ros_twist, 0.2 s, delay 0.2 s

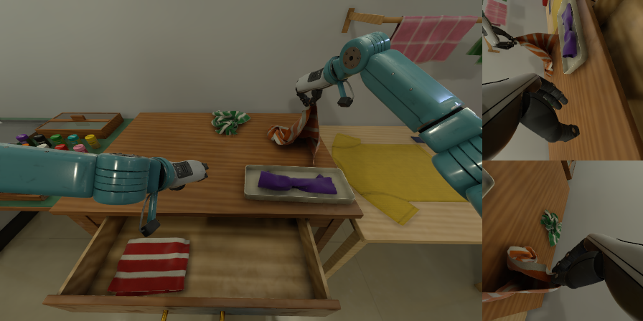R 744 -224 1058, 50 -33 -80, 52 85 -2, 0, tips 16 39 126, 22 51 126, 6 50 125. L 497 146 942, 47 32 -82, -57 82 0, 44, tips 15 -17 125, 21 -76 126, 4 -77 126. Base. Head 0 42. Camera 176 0 1308, 74 0 -67, 0 -100 0

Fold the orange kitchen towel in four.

right_twist: {linear: {x: -0.017, y: 0.019, z: 0.145}, angular: {x: 0.11, y: -0.02, z: -0.10}}
right_gripper: {position: 0.000}
right_thumb: {thumb_x: 0.000, thumb_y: 0.000, thumb_z: 0.000}
right_index: {index_x: 0.000, index_y: 0.000, index_z: 0.000}
right_middle: {middle_x: 0.000, middle_y: 0.000, middle_z: 0.000}
left_twist: {linear: {x: 0.000, y: 0.000, z: 0.000}, angular: {x: 0.00, y: 0.00, z: 0.00}}
left_gripper: {position: 0.044}
left_thumb: {thumb_x: 0.000, thumb_y: 0.000, thumb_z: 0.000}
left_index: {index_x: 0.000, index_y: 0.000, index_z: 0.000}
left_middle: {middle_x: 0.000, middle_y: 0.000, middle_z: 0.000}
cmd_vel: {linear: {x: 0.000, y: 0.000}, angular: {z: 0.00}}
head: {pan: 0.00, tilt: 0.00}
